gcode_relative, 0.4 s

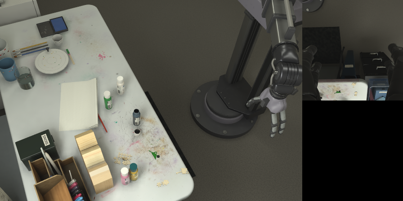R 398 559 197, 0 0 -100, 0 100 0, 126, tips 18 -74 147, 18 74 147, -18 74 147, -18 -74 147. Camera 1088 977 1214, -27 -52 -81, -91 42 3

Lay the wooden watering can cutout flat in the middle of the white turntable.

G91 G1 X4.6 Y1.2 Z0.0 A-0.1 B-0.8 C-3.0 S117.3
M100 (thumb) 0.0 9.0 0.0
M100 (index) 0.0 -8.5 0.0
M100 (middle) 0.0 -8.5 0.0
M100 (ring) 0.0 8.5 0.0
